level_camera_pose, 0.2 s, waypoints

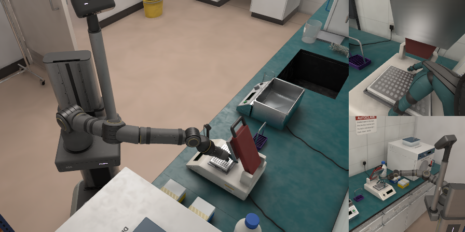R 223 1019 814, 34 84 42, 78 -1 -62, 70, tips 9 -17 100, 18 92 103, 5 38 52. Camera 1955, 0 69 73, 100 0 0
R556755453534584542578499438070t500500500i500500500m500500500

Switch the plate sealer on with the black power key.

R556754454534584542578499438073t500497499i502503498
